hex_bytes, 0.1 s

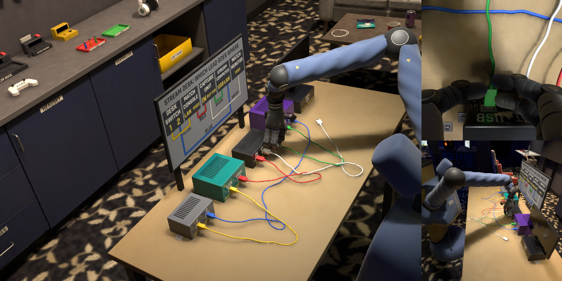R 125 1187 1623, -3 100 -9, -53 -10 -85, 8, tips 0 -18 159, 15 9 160, -15 16 159. Base. Camera 2022, -7 57 82, 99 13 0

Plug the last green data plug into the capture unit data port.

7E5804801800800800FFF800800800800800800800800800800800800
